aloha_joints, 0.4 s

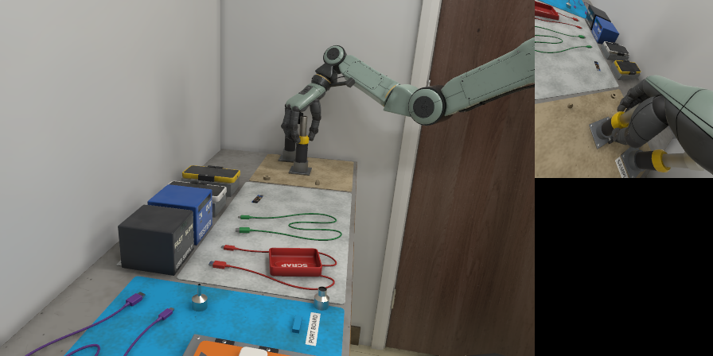R joints 25 51 60 35 -98 -63, 753 -185 118, -2 0 -100, 69 73 -1, 36, tips 20 26 148, 31 79 150, 8 82 150, -13 48 80. Torso joints 571. Camera 408 1090 461, 32 -88 -35, -94 -35 4
[0.443, 0.892, 1.055, 0.611, -1.708, -1.093, 0.31, 0.020, 0.026, 0.148, 0.031, 0.079, 0.150, 0.008, 0.082, 0.150, -0.013, 0.048, 0.080, 0.571]

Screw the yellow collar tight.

[0.405, 0.733, 1.372, 0.402, -1.598, -0.578, 0.15, 0.020, 0.038, 0.146, 0.030, 0.074, 0.148, 0.007, 0.075, 0.148, -0.013, 0.048, 0.076, 0.571]
